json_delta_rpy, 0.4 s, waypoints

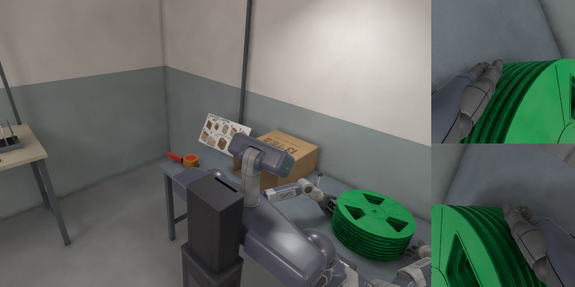R 704 -338 100, 31 93 -18, 59 -34 -74, 28, tips 55 104 74, 27 143 97, 4 150 106, -18 145 97, -39 120 88. L 704 -82 99, 30 -94 -17, -59 -33 74, 28, tips 55 -104 74, 27 -143 96, 4 -150 106, -18 -145 97, -40 -123 85. Base. Camera -489 -407 996, 60 65 -46, 74 -67 2

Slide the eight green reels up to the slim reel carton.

{"right": {"position": {"x": 0.0, "y": 18.8, "z": -3.9}, "grip": 0.28, "thumb": {"thumb_x": -0.4, "thumb_y": 0.1, "thumb_z": 0.1}, "index": {"index_x": 0.0, "index_y": 0.1, "index_z": -0.2}, "middle": {"middle_x": 0.6, "middle_y": 0.4, "middle_z": -0.7}, "ring": {"ring_x": 0.1, "ring_y": -0.3, "ring_z": 0.6}, "little": {"little_x": -1.1, "little_y": 2.5, "little_z": -3.5}}, "left": {"position": {"x": -0.5, "y": -17.8, "z": -4.0}, "rotation": {"roll": 0.0, "pitch": 0.0, "yaw": 0.1}, "thumb": {"thumb_x": -0.7, "thumb_y": -0.6, "thumb_z": 0.2}, "index": {"index_x": 0.0, "index_y": -0.3, "index_z": -0.3}, "middle": {"middle_x": 0.3, "middle_y": -3.3, "middle_z": -5.5}, "ring": {"ring_x": -0.1, "ring_y": 0.0, "ring_z": 0.0}, "little": {"little_x": -0.1, "little_y": -0.2, "little_z": -0.3}}, "base": {"forward": 0.0, "left": 0.2, "turn_left": 0.0}}
